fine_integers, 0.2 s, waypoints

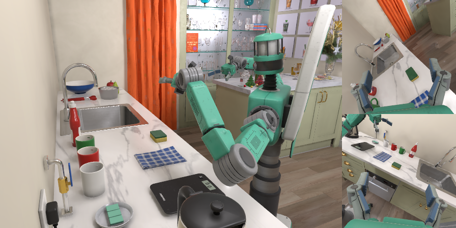R 356 -101 1199, 36 87 -34, 93 -35 8, 116. L 378 373 1222, 66 -68 -32, -74 -56 -37, 116. Base. Camera -144 1328 1432, 47 -83 -30, -87 -49 0
35575,-10141,119946,-17476,-12868,-13040,11600,37804,37281,122170,19664,-13385,16781,11600,0,0,0

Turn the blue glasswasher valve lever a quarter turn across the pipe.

35564,-10142,119949,-17465,-12868,-13055,11600,38114,40097,121998,20202,-14679,16500,7599,2,1,3
